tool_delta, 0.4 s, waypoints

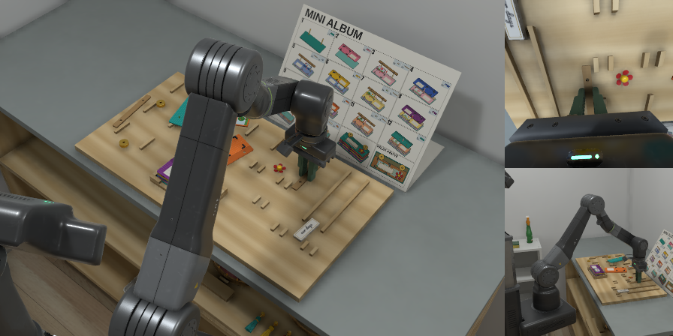R 124 1114 1008, 0 100 0, -77 0 63, 14. Camera 1145, 0 74 68, 100 0 0

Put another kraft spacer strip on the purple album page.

R506508454500500507495
